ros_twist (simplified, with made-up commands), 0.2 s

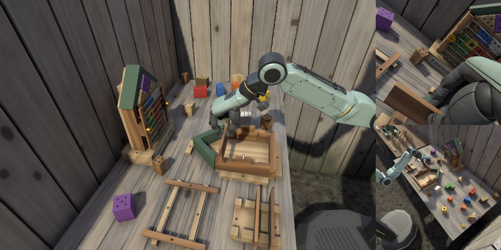R 660 -118 164, -1 -4 -100, 95 -30 0, 3, tips 20 45 148, 31 68 150, 8 68 150, -13 51 67. Base. Camera 738 463 637, 6 -80 -59, -99 -1 -10

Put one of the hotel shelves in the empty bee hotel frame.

twist: {linear: {x: 0.021, y: -0.198, z: -0.038}, angular: {x: -0.05, y: -0.01, z: -0.02}}
gripper: {position: 0.000}
thumb: {thumb_x: 0.000, thumb_y: 0.000, thumb_z: 0.000}
index: {index_x: 0.000, index_y: 0.000, index_z: 0.000}
middle: {middle_x: 0.000, middle_y: 0.000, middle_z: 0.000}
ring: {ring_x: 0.000, ring_y: 0.000, ring_z: 0.000}
cmd_vel: {linear: {x: 0.000, y: 0.000}, angular: {z: 0.00}}
